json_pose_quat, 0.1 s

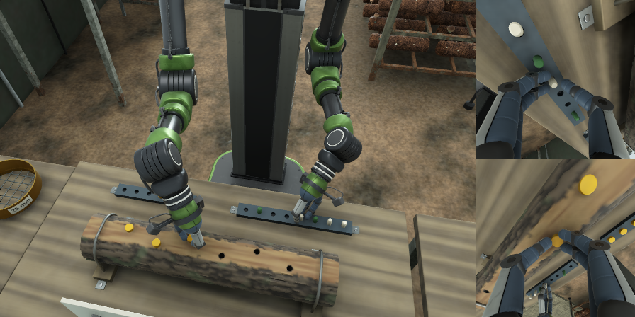R 628 -49 151, 0 0 -100, -65 -76 0, 11, tips 0 -14 146, 12 13 147, -12 14 146. L 447 207 35, 26 -17 -95, 80 -51 31, 16, tips 0 17 146, 12 -16 147, -12 -16 146. Base. Camera 993 159 945, -61 -15 -78, -21 98 -2
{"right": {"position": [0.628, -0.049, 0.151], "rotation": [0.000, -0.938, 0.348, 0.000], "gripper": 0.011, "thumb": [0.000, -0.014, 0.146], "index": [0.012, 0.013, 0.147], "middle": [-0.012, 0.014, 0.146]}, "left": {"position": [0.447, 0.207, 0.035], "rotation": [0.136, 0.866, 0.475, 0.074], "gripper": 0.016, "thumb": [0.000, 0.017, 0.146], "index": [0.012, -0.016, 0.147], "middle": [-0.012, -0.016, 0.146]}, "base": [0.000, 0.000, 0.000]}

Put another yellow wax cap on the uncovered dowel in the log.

{"right": {"gripper": 0.000, "thumb": [0.000, -0.011, 0.145], "index": [0.012, 0.011, 0.146], "middle": [-0.012, 0.012, 0.145]}, "left": {"rotation": [0.137, 0.866, 0.475, 0.075], "gripper": 0.017, "index": [0.012, -0.017, 0.147]}}
